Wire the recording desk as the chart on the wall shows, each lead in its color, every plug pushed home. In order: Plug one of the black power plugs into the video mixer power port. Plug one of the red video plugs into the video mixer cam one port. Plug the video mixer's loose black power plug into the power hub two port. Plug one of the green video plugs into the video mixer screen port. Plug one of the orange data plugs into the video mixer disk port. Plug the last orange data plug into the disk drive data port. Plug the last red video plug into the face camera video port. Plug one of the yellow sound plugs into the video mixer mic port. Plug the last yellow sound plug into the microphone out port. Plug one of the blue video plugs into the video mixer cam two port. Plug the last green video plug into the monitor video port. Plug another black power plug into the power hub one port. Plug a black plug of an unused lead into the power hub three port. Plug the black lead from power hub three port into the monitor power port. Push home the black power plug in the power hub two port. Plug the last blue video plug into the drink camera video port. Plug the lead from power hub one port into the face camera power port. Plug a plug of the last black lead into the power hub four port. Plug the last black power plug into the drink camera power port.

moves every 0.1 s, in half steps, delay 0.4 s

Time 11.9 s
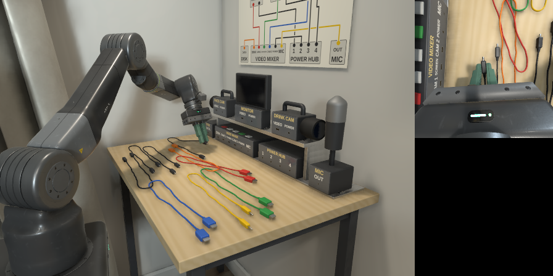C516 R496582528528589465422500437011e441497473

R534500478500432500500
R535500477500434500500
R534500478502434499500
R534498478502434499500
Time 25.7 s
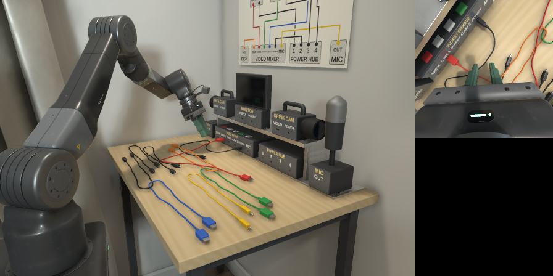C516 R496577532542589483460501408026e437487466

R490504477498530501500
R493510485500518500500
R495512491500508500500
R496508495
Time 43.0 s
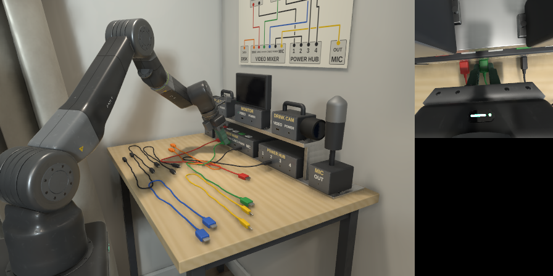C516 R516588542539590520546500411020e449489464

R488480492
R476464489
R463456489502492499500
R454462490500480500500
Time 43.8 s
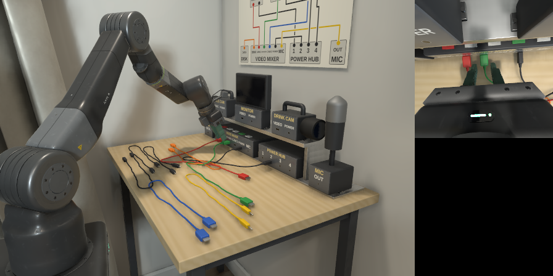C516 R511582540539590522548500412031e445484460

R429492507500434500500
R429492507500432500500
R431494509500430500500
R431492509501432502500
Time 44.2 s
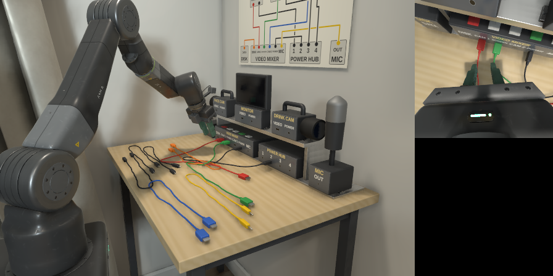C516 R499578541529590534576500435031e441477454

R431492509501434502500
R433492509500436500500
R442494508500442500500
R452498504501454502500
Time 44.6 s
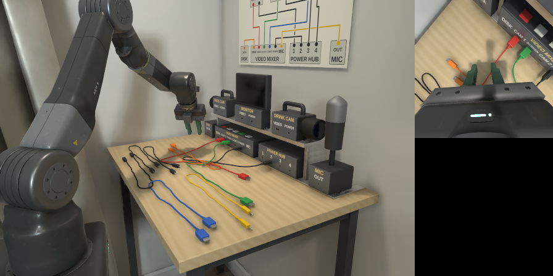C516 R484577543509589544598499480031e438473451

R468502502501468502500
R480508501500480500500
R490512500500490500500
R496510498
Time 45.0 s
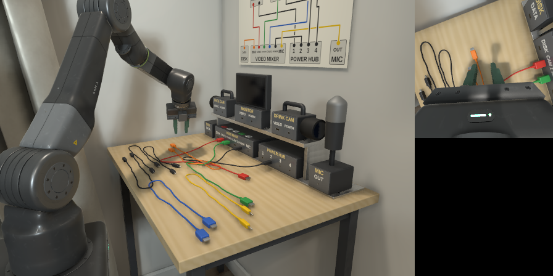C516 R470576545488589544596499527031e438473451

hold
R500500497
hold
hold
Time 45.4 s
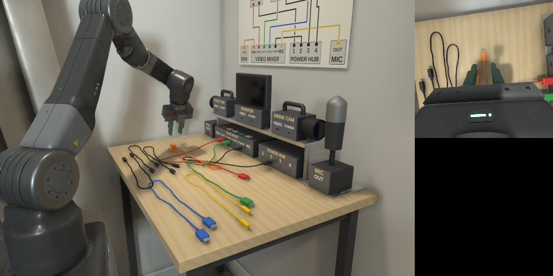C516 R465578546481589541590500543031e438475453

hold
R495514507500498500500
R490534516500496500500
R487548523500496500500
R489548524500496500500
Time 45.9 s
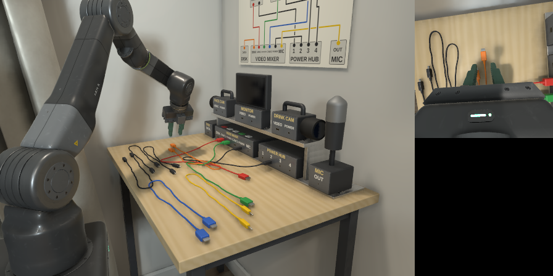C516 R465579546481589541590500543031e438475453

R491540520
R490530513500500500469
R494516505
hold
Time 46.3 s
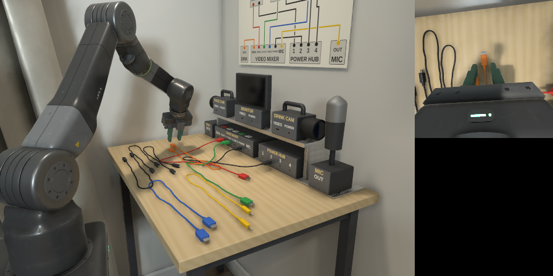C516 R463587550479589540589500545031e439479458

hold
hold
hold
R499494498
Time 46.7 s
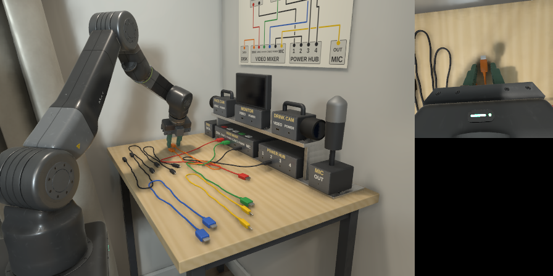C516 R462593553479589540589500546031e439484463

R499478498
R502460499
R506450498500508500500
R513450500500518500500
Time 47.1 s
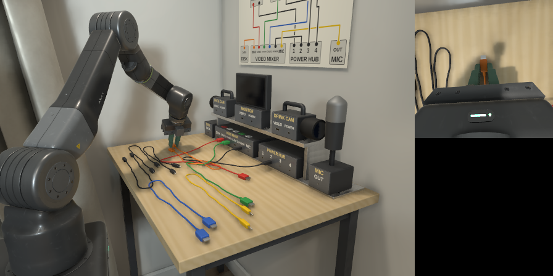C516 R462592553479589540589500546016e439484463

R522468503500530500500
R534488504502542499500
R541498503502554499500
R547498504500562500500
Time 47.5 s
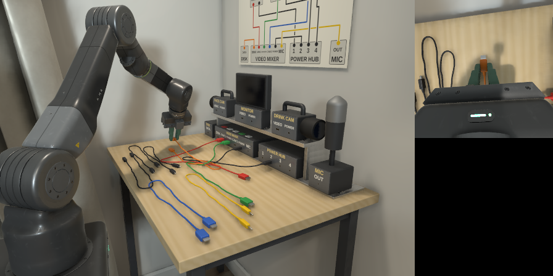C516 R463584553481589541591500542016e438481460

R549500504500566500500
R551500506502566499500
R549500507502564499500
R548502506500564500500
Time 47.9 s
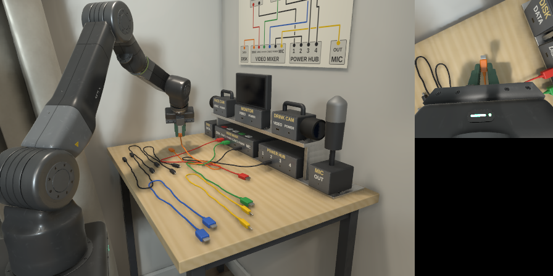C516 R471582554496589545600500508016e437479458

R549500504500566500500
R549500504500566497500
R547500504500562497500
R543500506502556499500
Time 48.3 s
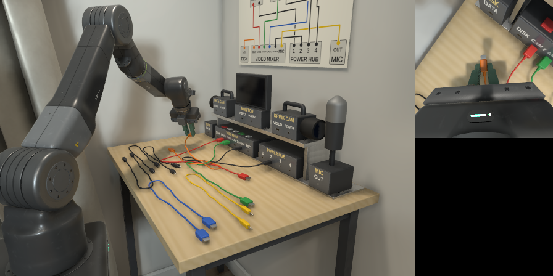C516 R482582556517589542592501461016e436481460

R542506508500544500500
R539514507500532500500
R533516510500520500500
R525514509
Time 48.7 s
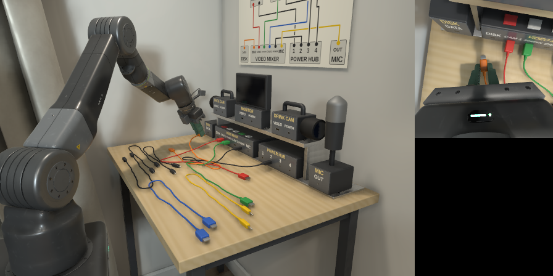C516 R492583558535589529564500423016e437487466

R515510506502502499500
R508506501
hold
hold
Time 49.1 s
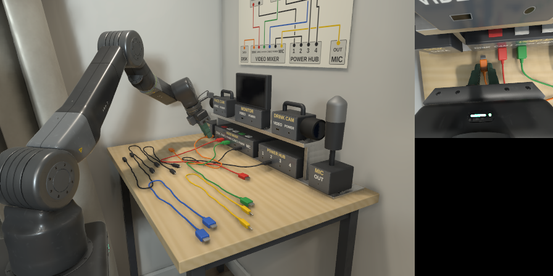C516 R500586560540589520546499411016e440495472

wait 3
R502498499
R506498501500500503500
R510498503
R512498506500500500500
R515500506
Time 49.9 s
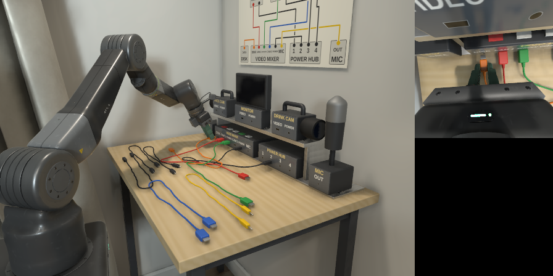C516 R502587561541589521546500411016e441498473

R519502508502500499500
R523504510503500495500
R524504511
R520504509503500495500
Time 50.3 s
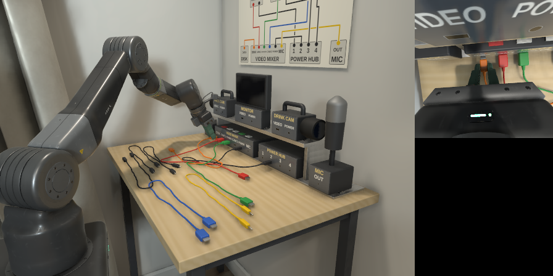C516 R504587562540590520546500411016e442500474

R517504509
R508502504502500499500
R499498498501500502500
R498498497
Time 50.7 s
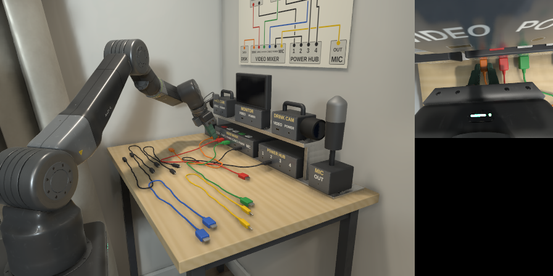C516 R505587562540589520545499411016e443502475

hold
R500498497500500500500
hold
hold
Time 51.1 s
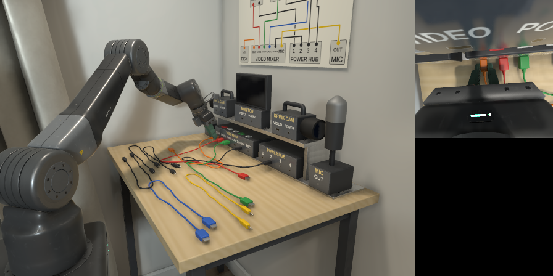C516 R505587562540589520546500411016e443501474

R500498497500500500511
hold
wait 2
R498496497
R488482494
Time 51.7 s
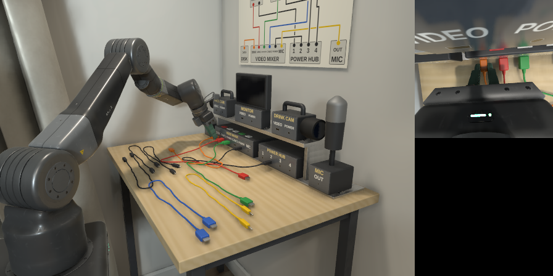C516 R505587562540589521546500411016e443500474

R479466489500500500504
R469458481500492500500
R463460476500482500500
R461472470500468500500
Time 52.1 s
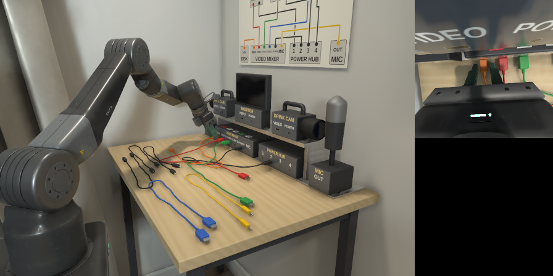C516 R505587562540590520546500411027e443500474

R461486467500454500500
R459492464500444500500
R455492462500438500500
R452492459500436500500
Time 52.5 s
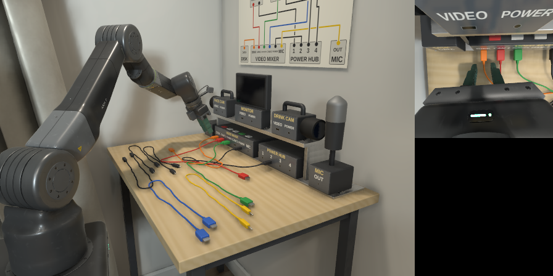C516 R498579558538589524554500416031e440492469

R452494459500436500500
R453494460500434500500
R453494460500434500500
R452494459500434500500
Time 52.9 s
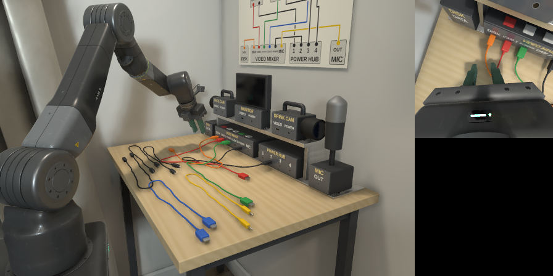C516 R489578551524589538585500447031e437480459

R452494462498436501500
R453492463498438501500
R459494464500440503500
R465494469501450502500
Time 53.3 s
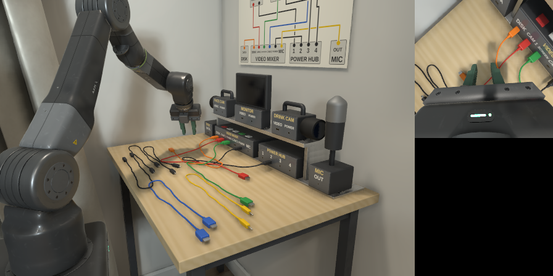C516 R479577542504589545600499493031e437472450

R471496477500462500500
R479504483498474501500
R489514489498484501500
R495514494
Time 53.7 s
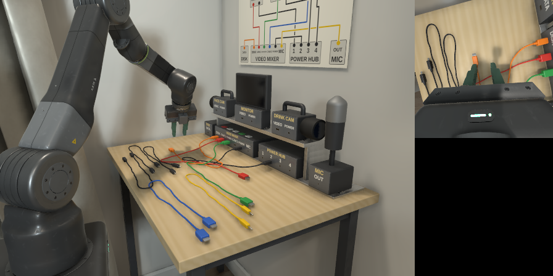C516 R469576534483589543593500537031e439469445

R499508496500498500500
R500502497
hold
hold
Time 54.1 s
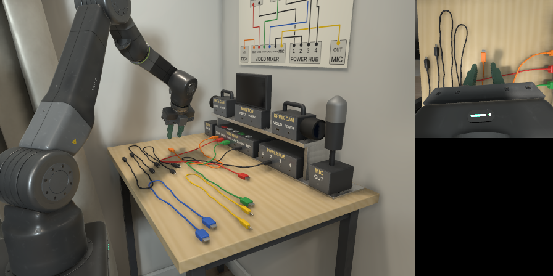C516 R466578531476589539585500552031e439469445

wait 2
R494514505500506500500
R488534514500510500500
R485546520500514500500
R485550520500514500500
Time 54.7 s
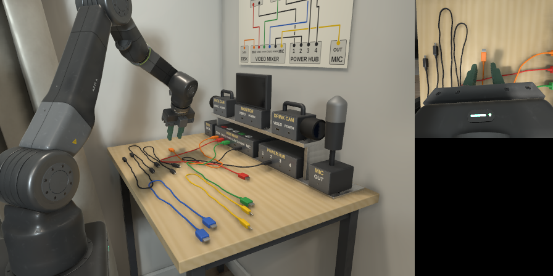C516 R466579531476589539585500553031e440470446

R488542517500510500500
R492532512502506499469
R495514507502502499500
hold
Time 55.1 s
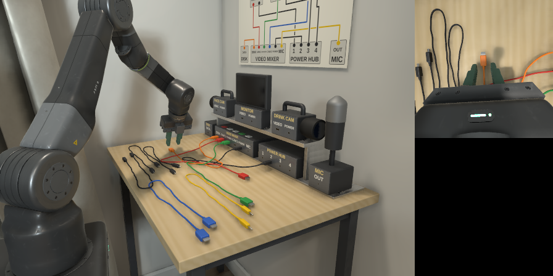C516 R463586535479589540589500546031e439472450

hold
R499498498
hold
R499496498
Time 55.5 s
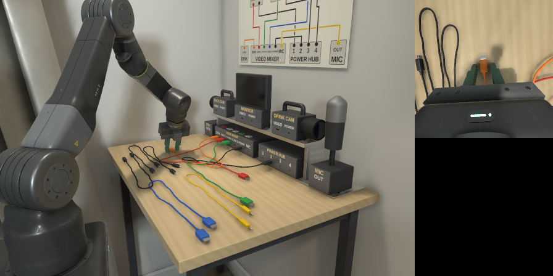C516 R462592538481589541591500542031e439476454

R499480498
R500460500500502500500
R504450505500508500500
R507452512500516500500
R515468526500528500500
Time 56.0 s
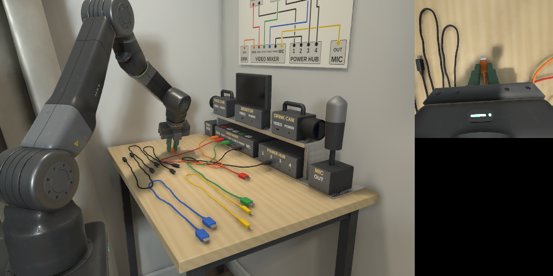C516 R462592538481589541591500542016e439476454

R523486538500542500500
R528498549500554500500
R533500555502560499500
R536500558502564499500
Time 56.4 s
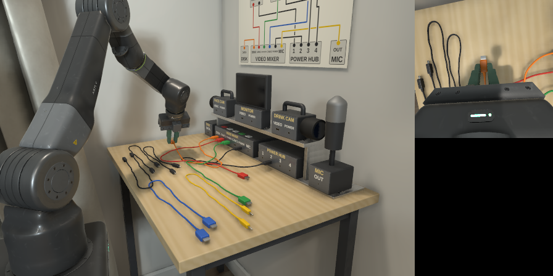C516 R463583539483589542593500537016e437472451

R534500560502564499500
R534500560502564499500
R536500558502564499500
R536500558502566499500
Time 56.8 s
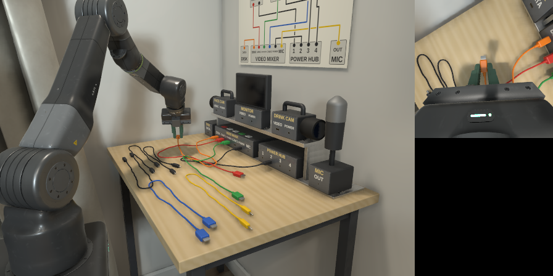C516 R469582550500589545600500500016e434476455

R535500557502564499500
R532500554502560499500
R531500549500554500500
R531508542500542500500
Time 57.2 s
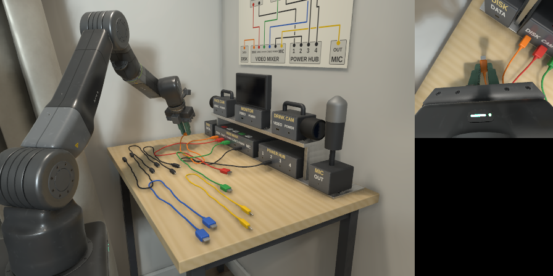C516 R477582563521589540588500453016e433485465

R532514534502530499500
R529516523502518499500
R523514513
R515510506500502500500
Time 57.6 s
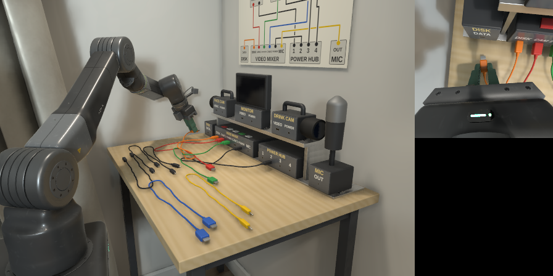C516 R484583575536589526559500419016e432502478

R507504502
hold
hold
hold
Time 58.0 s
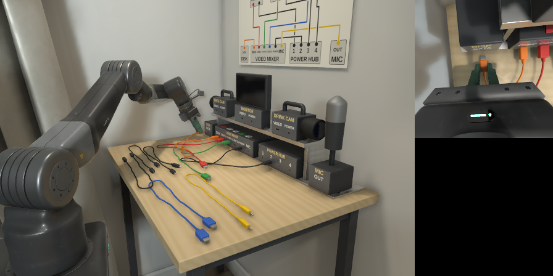C516 R490586581540589521546500411016e435516484

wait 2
R504498499
R510498503
R511498504
R511498504
R515500506502500499500
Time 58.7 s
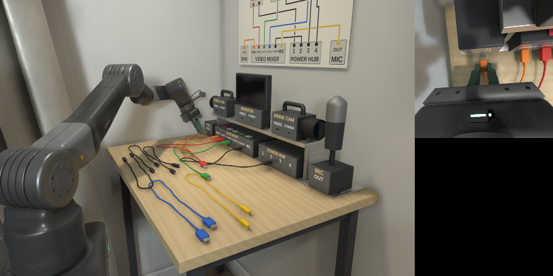C516 R491587582540589520546500411016e435518485

R519500508
R523502510505500496500
R524504511505500493500
R520504509
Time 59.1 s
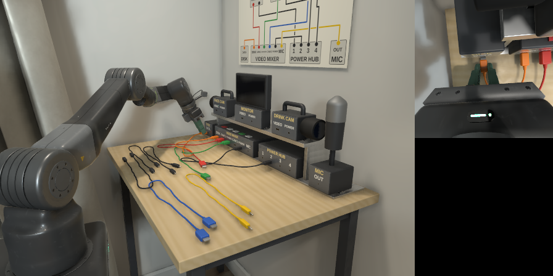C516 R493587583540589520546500411016e437522486

R519504508
R508502504504498499500
R500498500503498500500
R499498498501500502500
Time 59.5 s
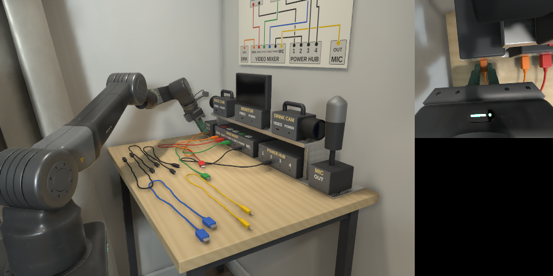C516 R495587584541589520545499411016e438526487

R500498497
hold
hold
R503498498500500500511
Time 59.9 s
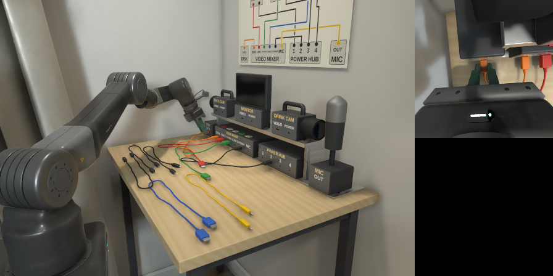C516 R495587584540589520546500411016e438524487

hold
hold
hold
hold
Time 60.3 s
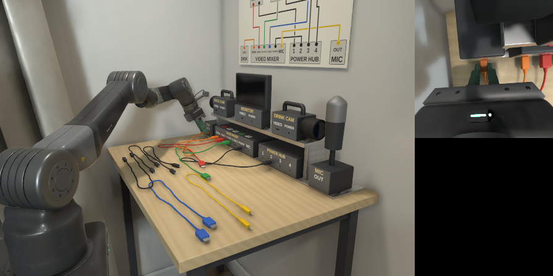C516 R495587584540589520546500411016e438524487

R498498497
R491488495
R481472489
R475460479502504499508
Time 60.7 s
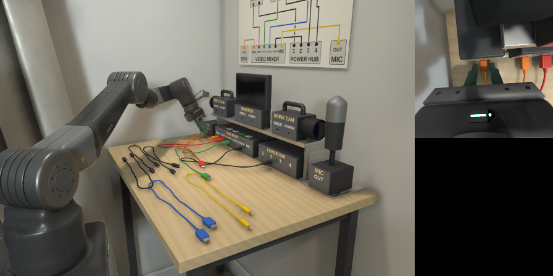C516 R495587584540589520546500411027e438524487

R474458467502512499500
R480466449500526500500
R492480432500540500500
R500492416500554500500
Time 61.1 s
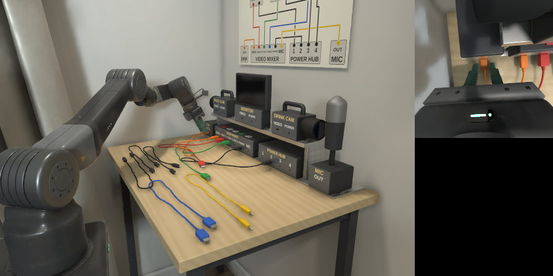C516 R493585583540589520546500411027e437520486

R501494402498562501500
R502494396498566501500
R502494394500568500500
R501494395500568500500
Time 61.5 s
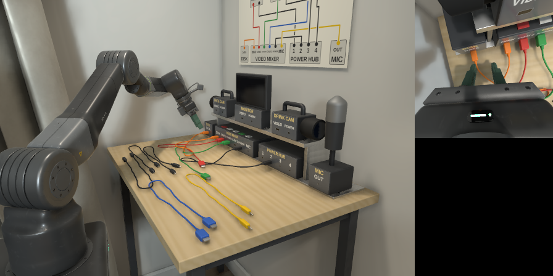C516 R489578573544589513528500404035e433507480

R501492395498568501500
R501494395498570501500
R501494395497570500500
R501494395498568501500
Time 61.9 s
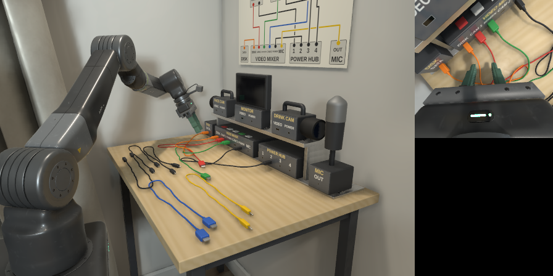C516 R490578551544589492480501402035e433497474

R501494398500564500500
R502494409500558500500
R500494426498550501500
R499500444498538501500
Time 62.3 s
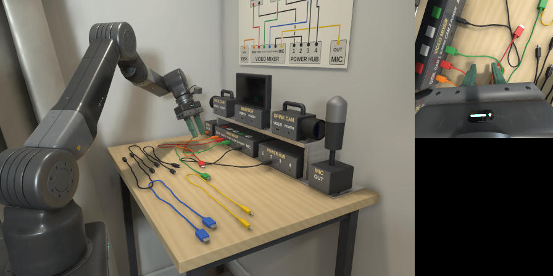C516 R491577529534589471434500425035e436489468

R500508462498524501500
R498512478500512500500
R498512491
R499506496
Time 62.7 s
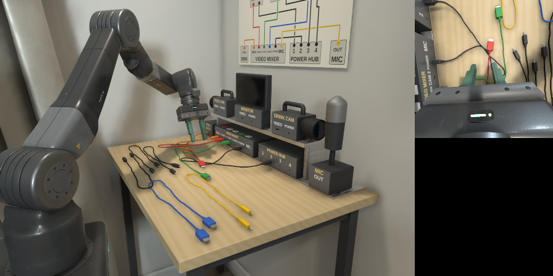C516 R491576509519589459409500459035e440483461

hold
hold
hold
hold
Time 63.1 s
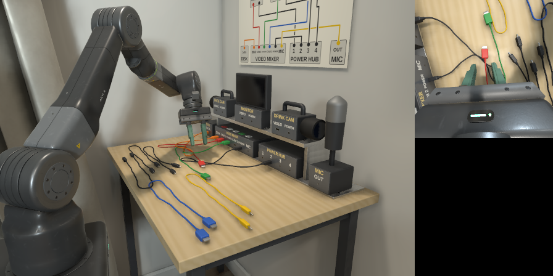C516 R491578504514589457405500470035e442482460

hold
R499512480500504500494
R501528463500508500500
R504542456
R505550461500502500500
R505548471
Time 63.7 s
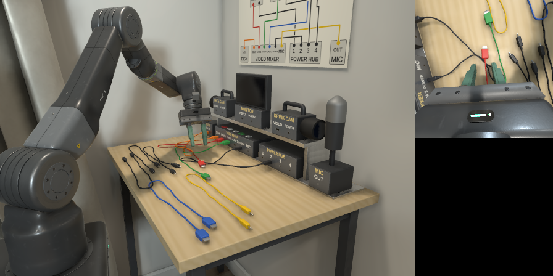C516 R491579504514589457405500470035e442482460

R504536479500500500471
R500518487
hold
hold
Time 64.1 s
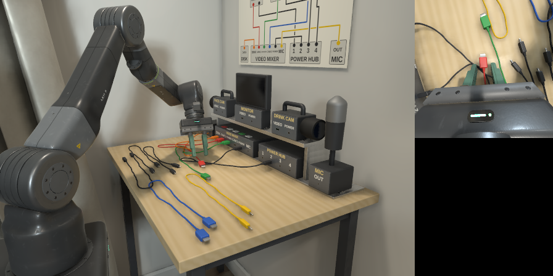C516 R492587496512589456403500474029e444482459

R499506496
R499488496
R499466496
R499438498
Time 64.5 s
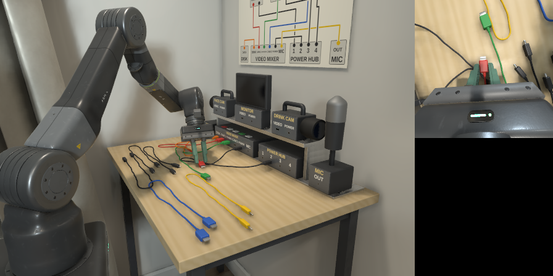C516 R493591494512589456403501474020e445483459

R498422507500494500500
R497428522500480500500
R497442538500466500500
R496450557500452500500
R495450571500442500500
